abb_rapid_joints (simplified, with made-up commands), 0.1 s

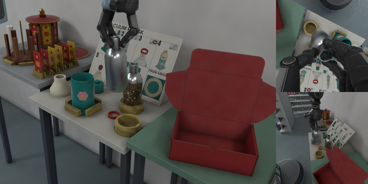R joints 52 42 27 120 -31 28 -92, 545 -251 303, 0 8 -100, 0 100 8, 30, tips 0 -21 175, 30 10 174, 0 32 180, -30 10 174. Torso joints 784. Camera -378 -562 622, 86 21 -47, 27 -96 6
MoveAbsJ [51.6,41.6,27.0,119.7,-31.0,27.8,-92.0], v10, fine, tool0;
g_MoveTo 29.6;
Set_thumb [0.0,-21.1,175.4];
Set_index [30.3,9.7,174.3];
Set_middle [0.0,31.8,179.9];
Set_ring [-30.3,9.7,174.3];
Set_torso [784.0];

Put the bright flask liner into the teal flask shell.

MoveAbsJ [47.2,39.7,28.1,120.7,-29.2,28.4,-88.0], v300, fine, tool0;
g_MoveTo 15.0;
Set_thumb [0.0,-3.7,168.9];
Set_index [30.3,9.4,174.4];
Set_middle [0.0,2.7,170.8];
Set_ring [-30.3,9.9,174.4];
